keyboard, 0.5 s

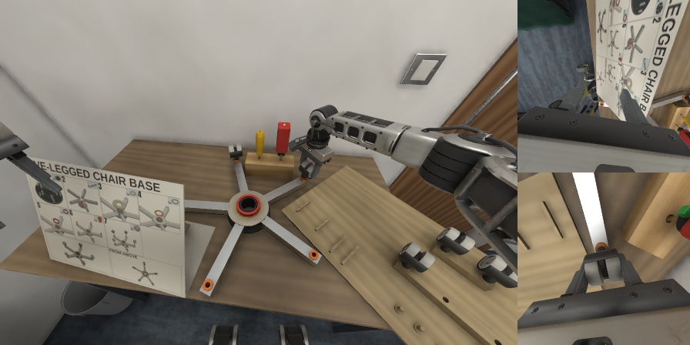R 182 451 449, 0 100 1, -53 -1 85, 49. L -362 222 151, 1 100 -1, 40 0 91, 62. Base. Head 0 46. Camera 529, 0 72 69, 100 0 0

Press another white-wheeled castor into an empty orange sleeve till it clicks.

R> d1 f20 x10
